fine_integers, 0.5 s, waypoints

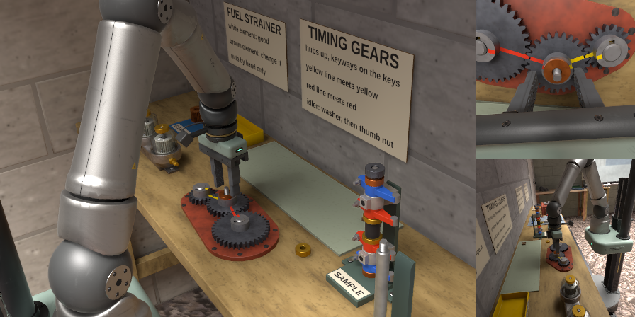R 401 280 65, 0 0 -100, -17 99 0, 45. Camera -61 -683 701, 40 78 -47, 87 -49 -8
40149,28036,6454,-2638,31299,-27,4506

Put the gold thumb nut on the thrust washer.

42343,18036,7169,-11967,29056,34,4506
